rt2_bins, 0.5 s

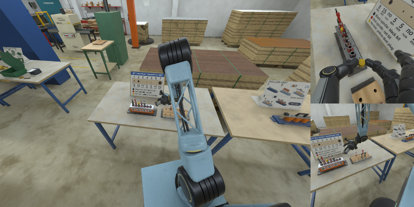R 761 17 174, 57 50 -65, 69 -72 5, 14, tips 0 -21 175, 30 94 176, 0 16 177, -30 95 176. Camera 20 188 908, 69 -14 -71, -20 -98 0

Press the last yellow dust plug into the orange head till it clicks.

0 144 194 120 129 128 139 255 128 128 128 128 128 128 128 128 128 128 128 128
